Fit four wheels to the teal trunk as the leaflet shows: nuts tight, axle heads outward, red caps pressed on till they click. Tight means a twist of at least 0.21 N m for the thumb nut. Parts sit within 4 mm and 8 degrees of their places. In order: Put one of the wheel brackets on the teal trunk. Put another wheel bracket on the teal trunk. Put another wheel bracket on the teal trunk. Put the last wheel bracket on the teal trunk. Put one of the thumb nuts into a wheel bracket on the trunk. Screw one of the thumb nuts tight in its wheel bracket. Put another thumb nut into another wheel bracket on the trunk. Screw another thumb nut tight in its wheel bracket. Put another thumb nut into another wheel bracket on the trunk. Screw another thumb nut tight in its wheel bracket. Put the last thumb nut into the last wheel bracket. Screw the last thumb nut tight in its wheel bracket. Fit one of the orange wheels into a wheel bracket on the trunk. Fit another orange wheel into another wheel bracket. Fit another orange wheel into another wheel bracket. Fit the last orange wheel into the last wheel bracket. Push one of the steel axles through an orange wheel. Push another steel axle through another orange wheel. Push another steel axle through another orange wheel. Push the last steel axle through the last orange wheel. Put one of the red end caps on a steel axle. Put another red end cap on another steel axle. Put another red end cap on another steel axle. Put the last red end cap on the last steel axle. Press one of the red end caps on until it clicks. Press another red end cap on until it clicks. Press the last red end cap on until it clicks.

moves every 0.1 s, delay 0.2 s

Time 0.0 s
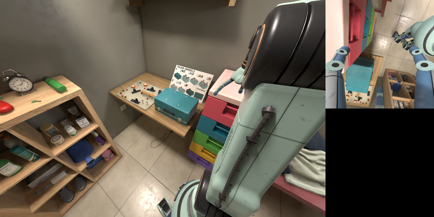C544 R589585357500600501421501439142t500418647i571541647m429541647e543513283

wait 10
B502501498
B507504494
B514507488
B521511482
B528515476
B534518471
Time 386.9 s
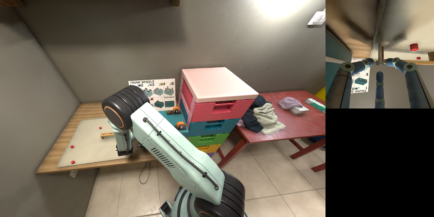C544 R434674362472559576408460497032t500476647i520512647m479512646e475555303

hold
Rt500505500i496497500
Rt500505500i495497500m504498500
Rt500503500i498499500m502499500
Rt500503498i495497497m504498498
Rt500506497i491495495m508496496
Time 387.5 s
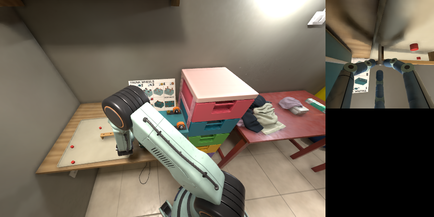C544 R434674362472559576408460497023t500481647i517509647m483510646e475555303

Rt500507496i490494494m508495495
Ri492494496m507496497
Rt500507497i494492496
Ri496491497m501499500
hold
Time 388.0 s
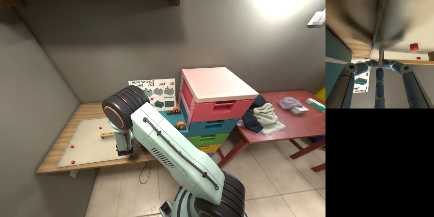C544 R434674362472559576408460497012t500483646i512510645m491505643e475555303

hold
R500490500t500509496i492490494m503498498
R500478500500500499500i491489494m504498498
R503467498500497495500t500510496
R506459495501494490500i491488494
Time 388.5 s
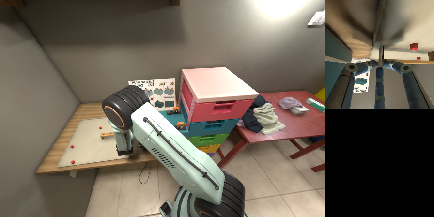C544 R434673362472559576408460497010t500483646i513510646m494503642e476553303

R510453492502491483500
R514452489503488477500
R518451485503484472500
R522454482503481469500
R525458480502478465500i492487494
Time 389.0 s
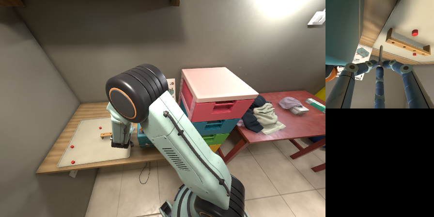C544 R439650358477563574403484483008t500484646i512509646m496502641e490534294

R526464479502475462500
R526472479501473461500
R525479480500472461500
R523485481499470461500
R522490483498469461500
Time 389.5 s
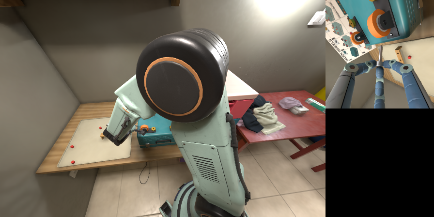C544 R451630348488570571423539449008t500484646i513509646m496502641e510518281

R521495484497468462500
R519500485497468463500i492486494m502499499
R518505486496468464500
R517509487495467465500
R515514488494466466500
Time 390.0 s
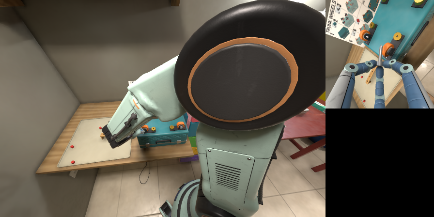C544 R464624338500575566504566425008t500484646i513509646m496502641e519514275

R514520489494466466500
R511525491493467468500
R508528493493471472500
R505526496496481482500
R502521498498491492500
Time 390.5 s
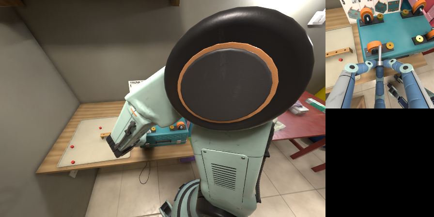C544 R473634331511578562586524455008t500484646i514508647m497502640e515515276

R500511499
R500504500i491486493m500500499
hold
hold
hold
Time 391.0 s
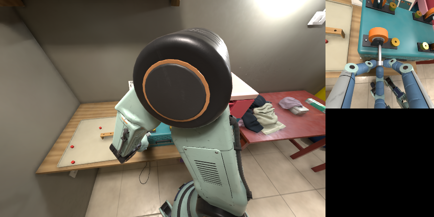C544 R474643330513578561595507471008t500484646i514508647m497502640e508519279

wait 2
R499499501502500500500
R498499501503499501500
R497500501503499501500
R497500501503500501500
R498500502
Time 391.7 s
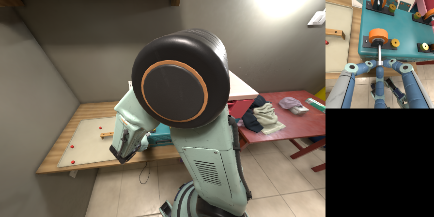C544 R474643330512577563595508471008t500484646i514508647m498502639e507519279

R500500502
R500500503
R500500503
hold
hold
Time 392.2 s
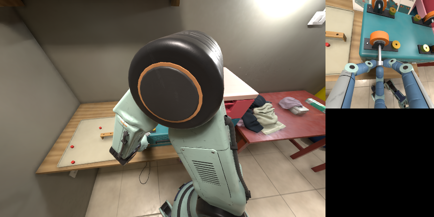C544 R473643332511575565595510472008t500484646i514508647m498502639e506519280

hold
R500500501
R499500503
R499500505
R499500505
R499500505
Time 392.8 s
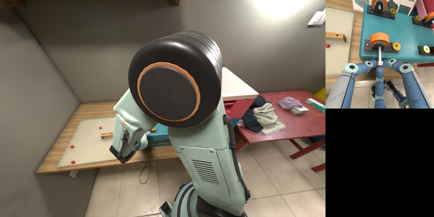C544 R473643333511575565595510472008t500484646i514508647m498502639e506519280

R499500505
R500500505
R500500505
R499500506
R499500506
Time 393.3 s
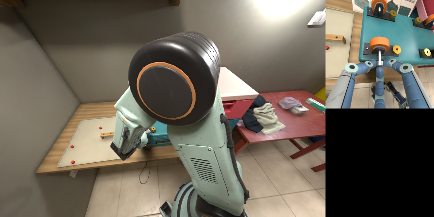C544 R473643335511575565595510472008t500484646i514508647m498502639e506520281

R499500506
R499500505
R499500505
R499500506
R499500506
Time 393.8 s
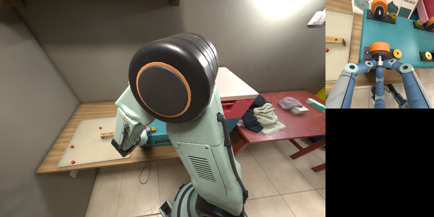C544 R472643339511576565595510472008t500484646i514508647m498502639e505520282

R499500506i490487492m500500501
R500500504
R500500500
hold
hold
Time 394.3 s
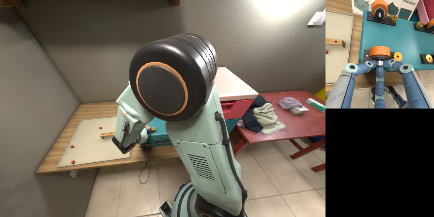C544 R472643341511576565595510472008t500484646i514509647m497502640e505521284

hold
hold
hold
Rt500507497i491490494m500501500
Rt500503499i496494497
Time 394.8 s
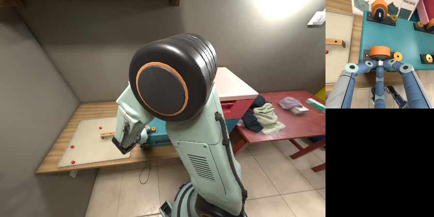C544 R472643341511575565595510472008t500484646i514508646m497502640e505521283

Rt500499500i501500500m499500500
Rt500497500i502501500m498501500
Rt500495500i504501500m496502501
Rt500495500i503501499m496502500
Ri503501500
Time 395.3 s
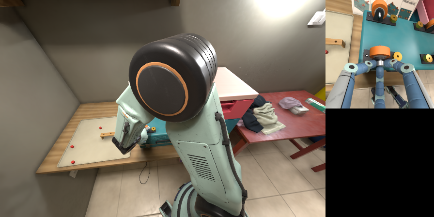C544 R472643341511575565595510472011t500483646i516510647m496503640e505521283

Rt500495501m498501500
Rt500498501m494503503
R500500498m491505505
R501500495m491505505
R501500493m493504503
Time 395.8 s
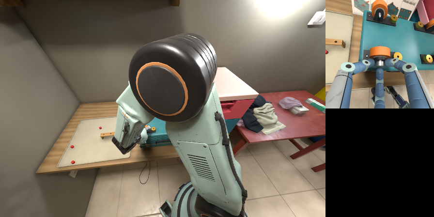C544 R472643341511575565595510472021t500477646i519511647m491505642e505521283

R500499493m495503502
R500498495
hold
R500500499
hold
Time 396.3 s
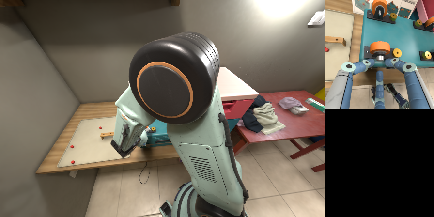C544 R472642338511575565595510472028t500478646i519511647m482511646e506520282

Rt500501500i499499500m501500500
Rt500505500i495497500m504498500
hold
Rt500505500i495497500m504497500
Rt500505500i495497500m504497500
Rt500505500i495497500m504497500
Rt500505500i495497500m504498500
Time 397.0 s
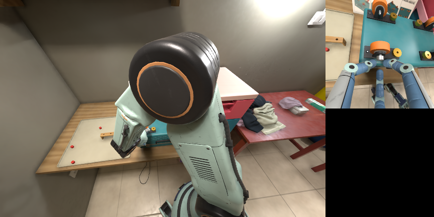C544 R472642338511575565595510472018t500483646i514508647m485509647e506520282

Rt500505500i495497499m505498500
Rt500505500i495497499m505498500
Rt500505500i495497500m505497500
Rt500505500m505497500
Rt500505500i497498500m505497500
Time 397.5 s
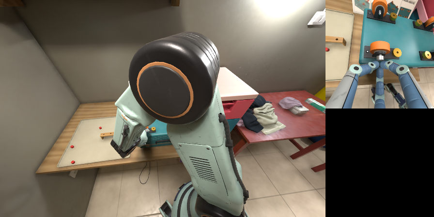C544 R472642338511575565595510472003t500491647i507504646m491506647e506520282

Rt500504498i495497497m505497497
R500499501t500505497i493496496m507496496
R500499502t500506497i492495496
R499499503
R499499504
R500500504
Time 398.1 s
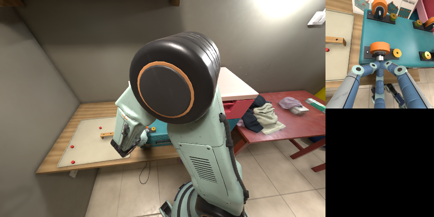C544 R472642338511575565595510472000t500493647i506504647m493504647e506520282

R500500504i493496496
R500500500
Rt500507496i490493493m510493494
Rt500511493i485491489m515491490
Rt500512493i484491489m516490489
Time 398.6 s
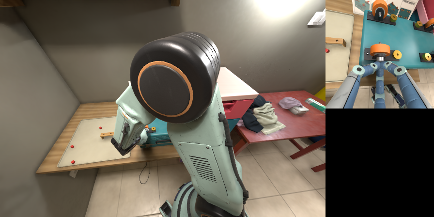C544 R472642339511575565595510472000t500494647i506504648m493504647e506520283

Ri485491490m515491490
Rt500511494i485492490
R500499500t500510493i486492490m514491490
R501493496t500504495i492496493m508494493
R500486492t500492499i505504498m495502498
R495482493500497501500t500483500i515510500m486508500
R487481497501492501500t500483501i516510501m485508501
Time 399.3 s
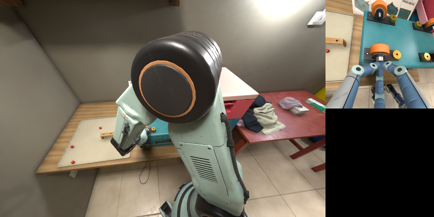C544 R472641338511575565595510472000t500493646i505503647m494503647e507519281

R474488502503482499500i513507502
R461498506505472497500t500496501i506503501m494503501
R454507508508467493500m498502500
R453514509511465489500m500501500
R454519509513466487500t500501500i500499500
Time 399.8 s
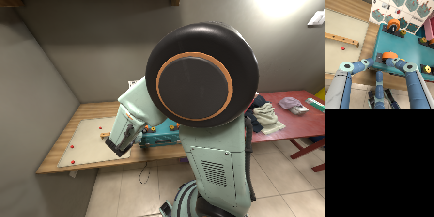C544 R463633338499573568599510491031t500475646i520513647m480510646e511517279

R457523509514468487500
R459527509514472489500i499499500m501500500
R461530509515476491500t500501500i499499500
R463535509514479493500
R466537509512483495500
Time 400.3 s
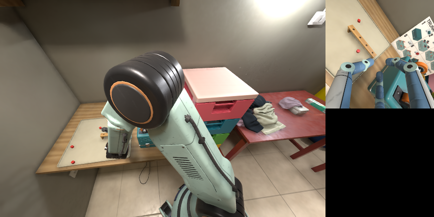C544 R435644343468560573583480552032t500476647i521512647m479512647e492529286

R470540510511487497500
R473542510510490499500
R477541509508492500500
R483539507505494500500
R491531506503497500500
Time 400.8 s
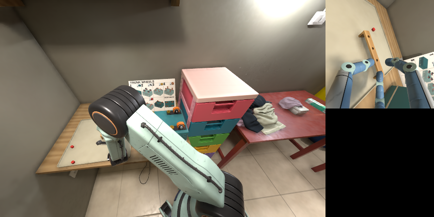C544 R418661348453548574564460566030t500477647i520511647m480512646e472552295

R498522506
R501511504
R501504501500499500500
hold
hold
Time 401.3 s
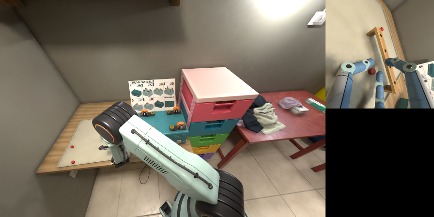C544 R412678351448543574559455567030t500477647i520511647m480512646e466567300

hold
R504506504
R508512507
R506514506
R501512503
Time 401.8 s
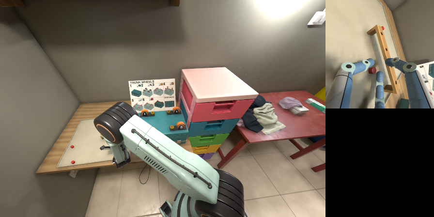C544 R413680353448543574559455567030t500477647i520511647m480512646e466568301

R500507501
R500502500
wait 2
Rt500510500i491495500m508493500
Rt500503499i495498498m503496499
Rt500507497i491495496m508493496
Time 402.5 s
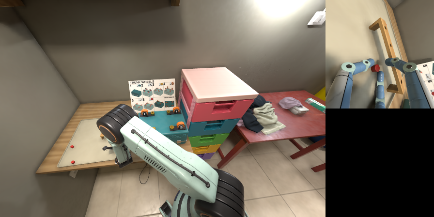C544 R414684354448543574559455567029t500477647i520511647m481513646e465572303

Rt500508496i490494495m509494495
Rt500506499i495497499m504497499
Rt500504500i499499501m501497500
Rt500502500m500495500
hold
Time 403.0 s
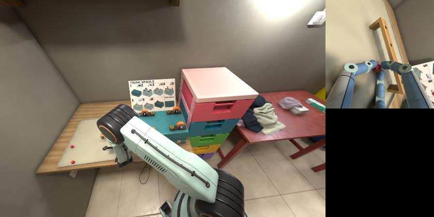C544 R414684354448543574559455567012t500484645i508505643m488510645e465573303

Rm502495498
R500495500t500502499i501501500m502497498
R500485500
R503474501497502502500i501501500m502497499
R507465502491506506500
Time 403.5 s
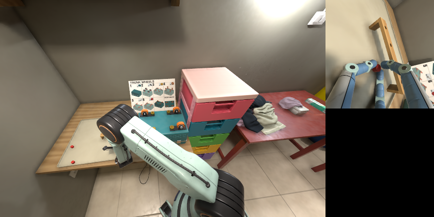C544 R414684354448543574559455567014t500484646i510506645m486509646e465572303

R513458505484512510500
R519456507478517513500
R522458508474522516500
R523464508473525518500
R523469509474529519500
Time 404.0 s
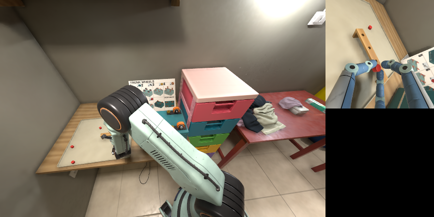C544 R420664356453552571574480564015t500483646i511507645m486509646e477550300

R523476508475531519500t500504499i499499500m503496499
R520480507477532521500t500504498m504496498
R518483506479533521500i498499499
R517486506480535521500t500504498i498499499m505495497
R516489506481536521500
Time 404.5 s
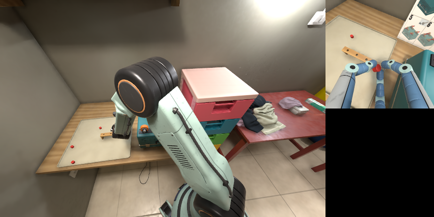C544 R432648360466570563593533513014t500484646i511506645m486509647e494532296

R515490506483537521500
R513491505485537521500
R514492505485538521500
R514492505486538520500
R515492505487539519500
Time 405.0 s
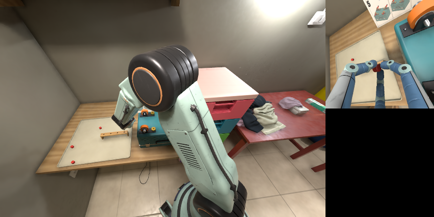C544 R441642363476579557556559442012t500484646i509505644m487510646e502526294

R516493505487539518500
R517493506487540518500
R520492507488541516500
R523492508489541514500
R527492509490541513500
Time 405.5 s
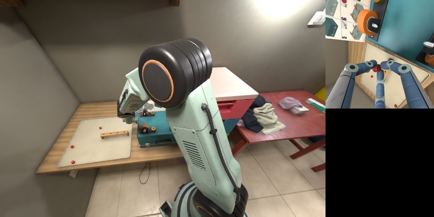C544 R449638365484585550486548414012t500484646i509505644m487510646e507524294

R530496510492534510500
R532503510496521507500
R526511508499510503500
R512516504t500503499i501500500m503495498
R502514501500500500500i501501501m502495499
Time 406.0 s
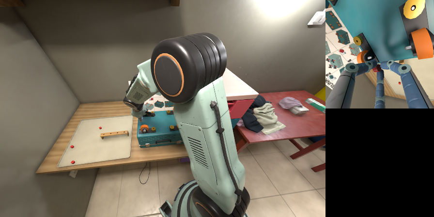C544 R466636371495591542421522443012t500484646i509505644m487510646e512522295

R499507500
hold
hold
hold
hold
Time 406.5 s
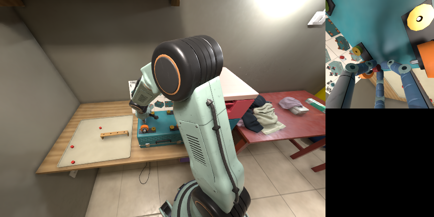C544 R469641372495591542419521445014t500484646i510506645m486509647e511524297

Rt500503499i501500500m503496498
Rt500502499m502496498
Ri502501501
Rt500502500m501497499
hold
hold
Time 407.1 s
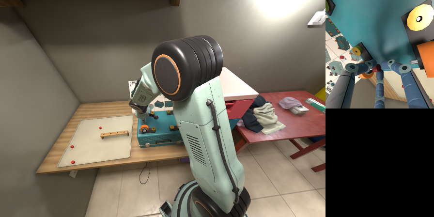C544 R469641372495591542419521445015t500483646i511506645m486509646e511524297

R500500501499500500500t500502499
R499501503498500500500i501500500m501498499
R499501505497500500500
R499501506497501499500
R499501505498501500500
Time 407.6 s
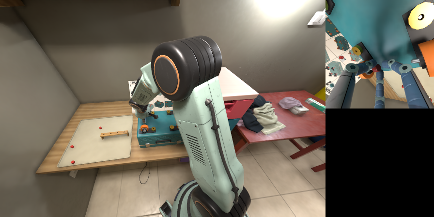C544 R468641373495592540419520444016t500483647i512507646m485509647e511524298

R499501504499500500500
R500500503
R501500502
hold
R500499500
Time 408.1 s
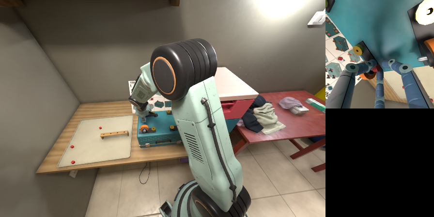C544 R468641375496593537419519444016t500483647i512507646m485509647e510525300

R499499500
hold
R499500501
R499501501
hold
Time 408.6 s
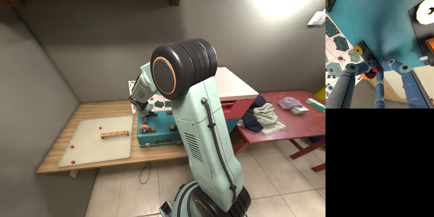C544 R468641375496593537419519444016t500483647i512507646m485509647e510525300

R500501500
hold
R501501501
hold
R501499501
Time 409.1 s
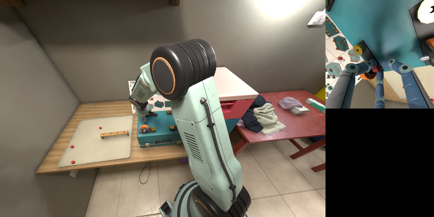C544 R468641375496593537419519444016t500483647i512507646m485509647e510526300

R500499501
R499500502
R499500503
R499500504
hold
